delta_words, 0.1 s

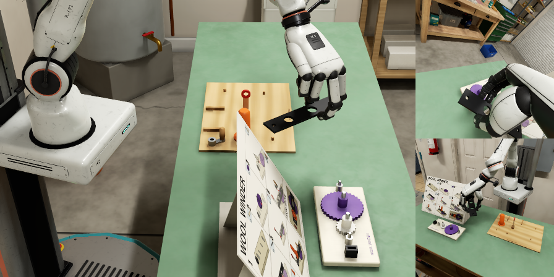R 240 768 1201, -3 100 2, 52 3 -85, 36, tips 21 38 176, 33 95 178, 9 96 178, -14 60 79, -31 60 72. Base. Camera 981, -1 58 81, 100 2 0

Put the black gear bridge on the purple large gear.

R right 12 down 1 near 30 ccw 10 tipright 1 close 15t501521495i499489497m499489496r500500500l501500500 B500500500
